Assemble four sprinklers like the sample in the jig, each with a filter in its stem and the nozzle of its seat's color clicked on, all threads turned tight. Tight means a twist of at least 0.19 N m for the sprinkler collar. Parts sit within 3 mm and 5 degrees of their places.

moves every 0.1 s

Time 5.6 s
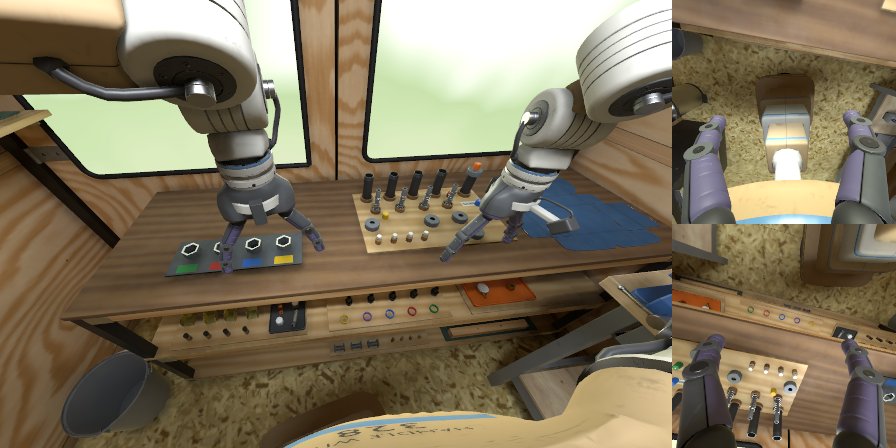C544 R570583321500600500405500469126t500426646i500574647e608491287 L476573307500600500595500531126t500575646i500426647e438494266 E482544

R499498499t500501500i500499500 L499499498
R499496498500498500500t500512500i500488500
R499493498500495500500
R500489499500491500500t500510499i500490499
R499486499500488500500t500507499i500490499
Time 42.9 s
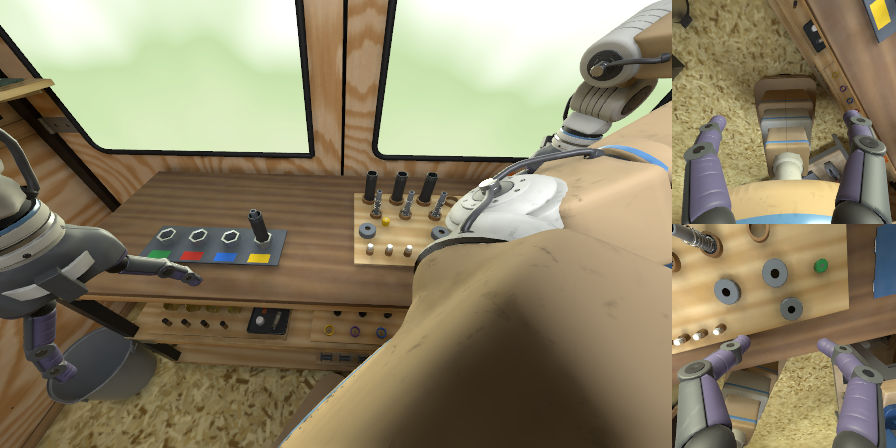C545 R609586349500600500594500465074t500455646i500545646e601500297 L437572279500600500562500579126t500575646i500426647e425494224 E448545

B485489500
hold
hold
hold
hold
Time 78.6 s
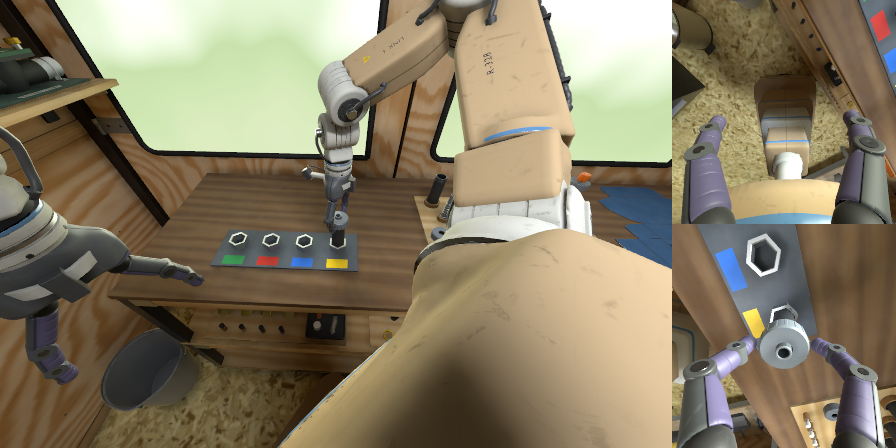C545 R502603358500600500536500593060t500461646i500538647e546501347 L438572279500600500562500579126t500575646i500426647e429494224 E448545

R500498499500498500500
hold
hold
R500499499500502500500t500505500i500495500
R500498499500503500500
R500498499500505500500t500505500i500495500
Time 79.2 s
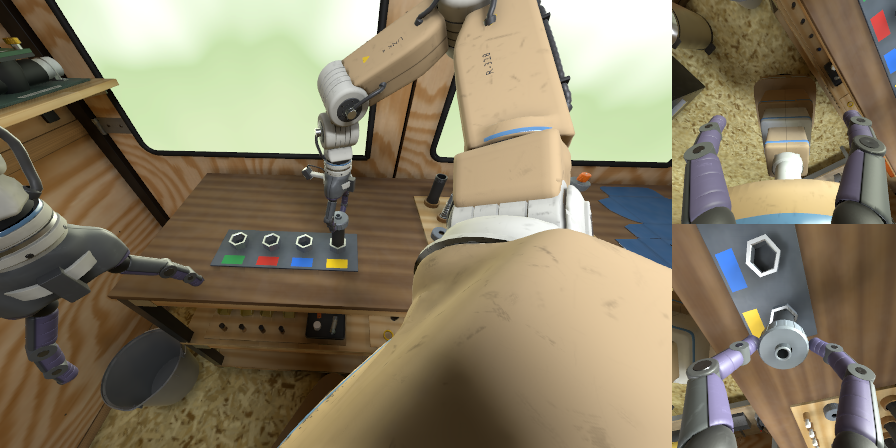C545 R502603358500600500539500592052t500465646i500534647e546501347 L438572279500600500562500579126t500575646i500426647e429494224 E448545

R501498498500508500500t500505500i500495500
R501499498500520500500t500505500i500495500
R500499498501534500500t500501500i500498500
R500499499501547500500t500507498i500488497
R500498499500555500500t500515496i500477493
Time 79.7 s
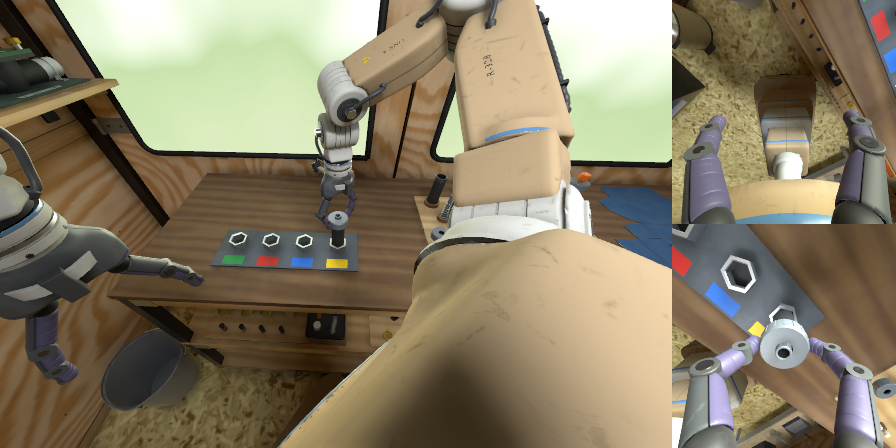C545 R502603358500600500581500558048t500468646i500532646e547502347 L438572279500600500562500579126t500575646i500426647e429494224 E448545

R500498499500557500500t500521494i500470490
R500498498501558500500
R501498498501558500500t500521494i500470491
R500498498501557500500
R500498499500558500500e502509505
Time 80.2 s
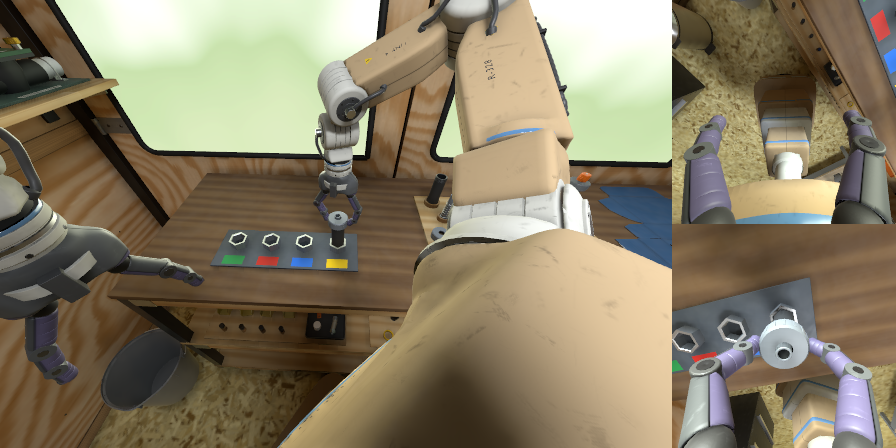C545 R502603358500600500592500460046t500469646i500531646e548504349 L438572279500600500562500579126t500575646i500426647e429494224 E448545

R500498499500559500500
R500498499501559500500
R500498499501557500500
R500498498501558500500
R500498498500558500500
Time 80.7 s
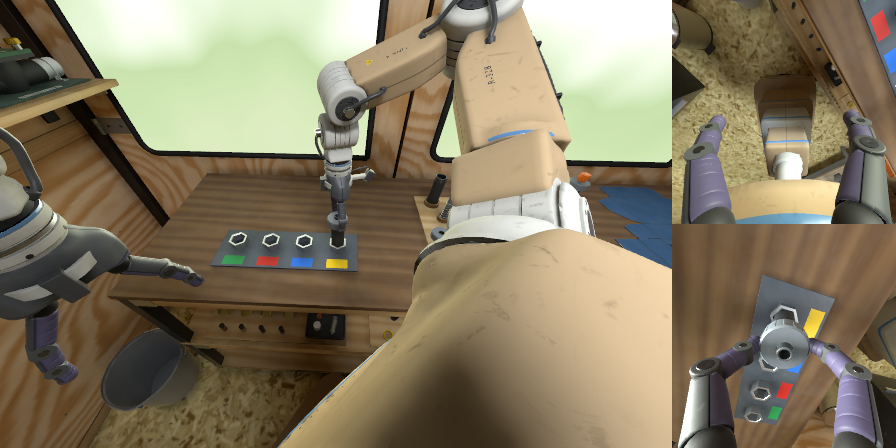C545 R502604358501600500511500401046t500469646i500532646e549507350 L438572279500600500562500579126t500575646i500426647e428494224 E448545

R500498499500558500500
R500498499501559501500e502508503
R500498499501558500500
R500498499501558500500
R500498499500557500500
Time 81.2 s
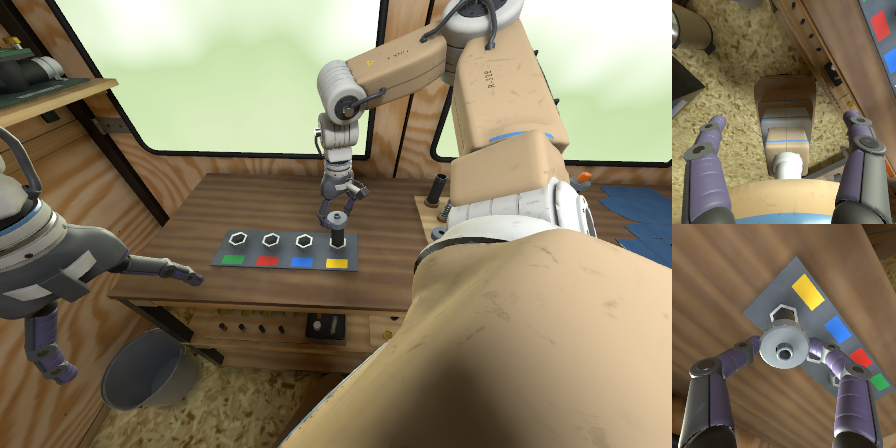C545 R502603358500600500420500440046t500469646i500532646e550510351 L438572279500600500562500579126t500575646i500426647e429494224 E448545

R501499498500557500500
R501499498500559500500
R500498499501558500500e500507503
R500498499501553500500
R500498499500543500500
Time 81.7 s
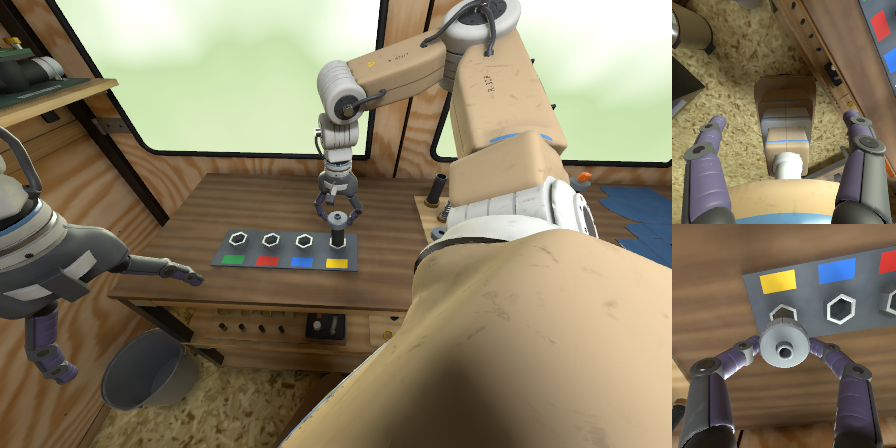C545 R502603358500600500406500533046t500469646i500532646e551512352 L438572279500600500562500579126t500575646i500426647e429494224 E448545

R500498499500528500500
hold
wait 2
Rt500516496i500478494
Rt500505499i500492499
R499497496t500499500i500501500
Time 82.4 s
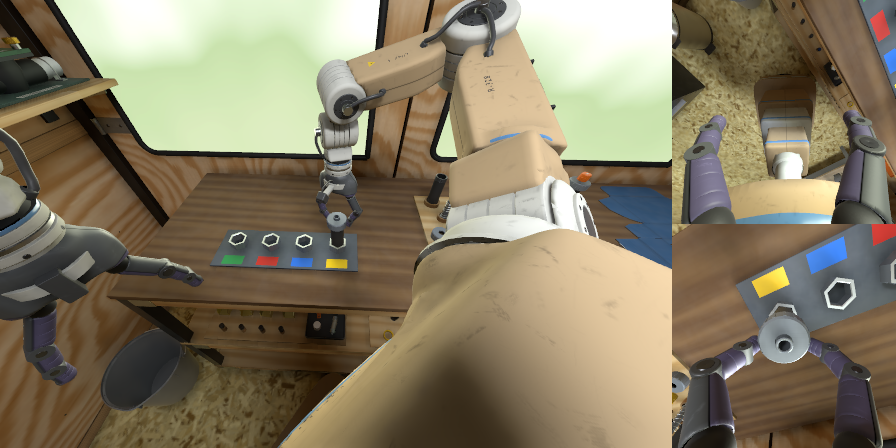C545 R502603358501600500412500547046t500468646i500531647e551512352 L438572279500600500562500579126t500575646i500426647e428494224 E448545

R499495496t500497500i500503500
R499486497t500496500i500505500
R502477498t500492500i500508500e503484493
R514471498500497501500e514477487
R527471496499493501500t500497500i500504500e527477483
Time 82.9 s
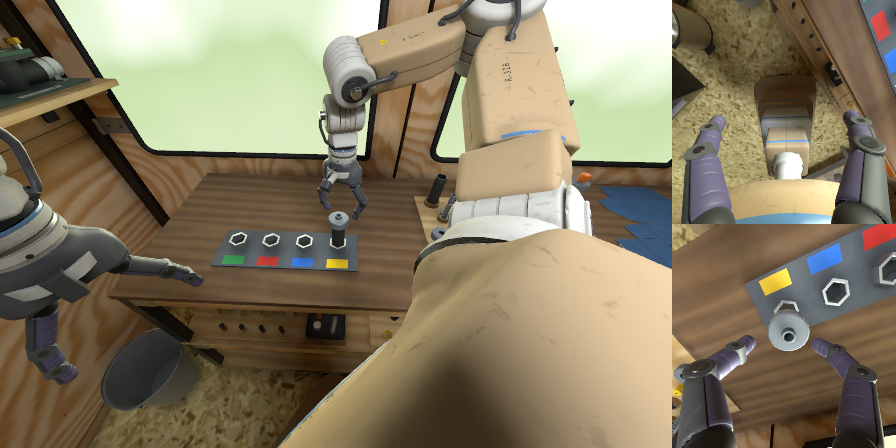C545 R506594358499600500411499545064t500459646i500539647e555507349 L438572279500600500562500579126t500575646i500426647e429494224 E448545

R542483495499489500500e539490485
R552497494498486500500e545501485
R556505493498484500500e546505483
R557507493498484499500e542501478
R556507493498484499500e537497474
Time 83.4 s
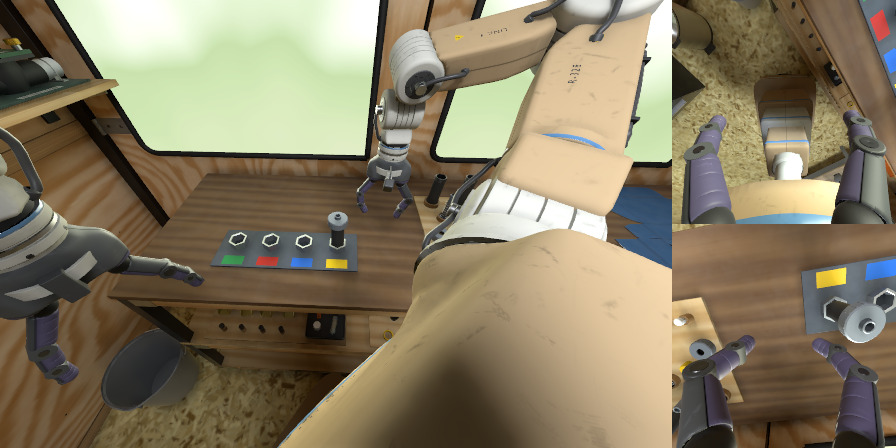C545 R532595355498600497402499521063t500460646i500540647e578506340 L438572279500600500562500579126t500575646i500426647e428494224 E448545

R557507492498484499500e534497471
R557506492499484499500e530496470
R557507493499484499500e523493470
R558507493498484498500e519493472
R557506493498484498500e517498475
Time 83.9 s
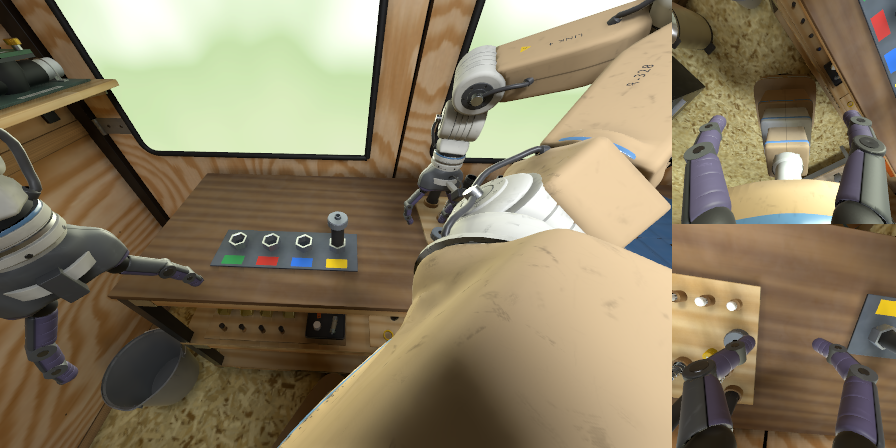C545 R561599352500600493400499493063t500460646i500540647e594503323 L438572279500600500562500579126t500575646i500426647e428494224 E448545

R557506493498484499500
R557507493498484499500
R556506493499484498500
R556506493499484498500
R556506493499484498500
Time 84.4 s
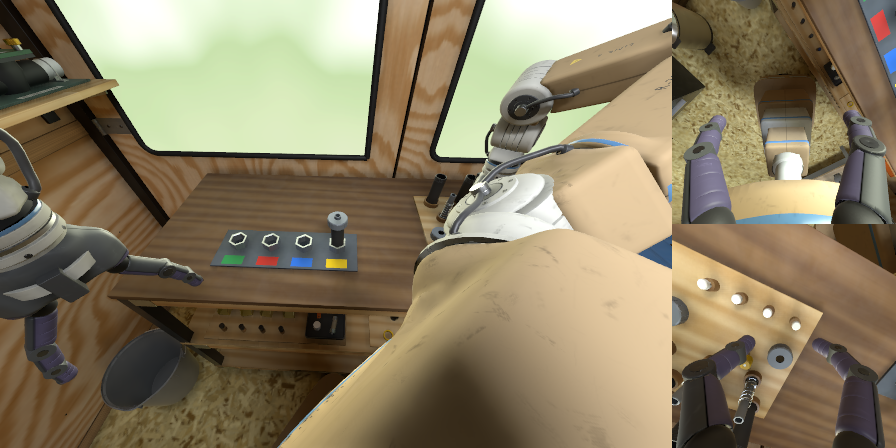C545 R590603349503600490406499465063t500460646i500540647e599501312 L438572279500600500562500579126t500575646i500426647e428494224 E448545

R555506493498484498500
R556506494499484498500
R554508494499484498500
R549514494499485498500
R543520495499487498500e502512512
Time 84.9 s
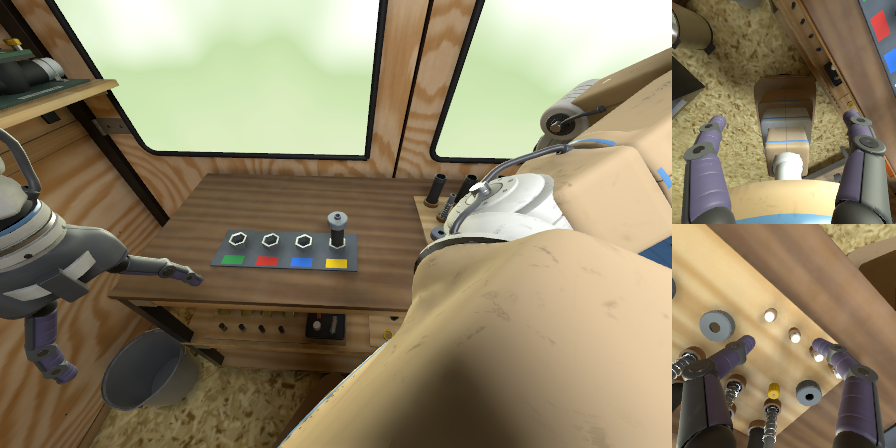C545 R618609347508599489419500441063t500460646i500540647e601503311 L438572279500600500562500579126t500575646i500426647e428494224 E448545

R527522497500492499500
R511520498
R501513499
hold
R499499499
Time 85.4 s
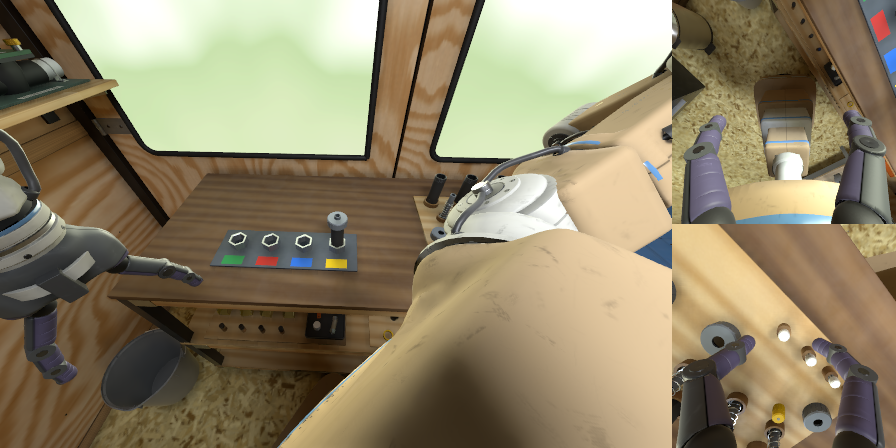C545 R623617346509599489422500437063t500460646i500540647e602508314 L437572279500600500562500579126t500575646i500426647e428494224 E448545

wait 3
R500499499
R500500499
hold
hold
R500498499
hold
R500502498500499500500t500512500i500488500
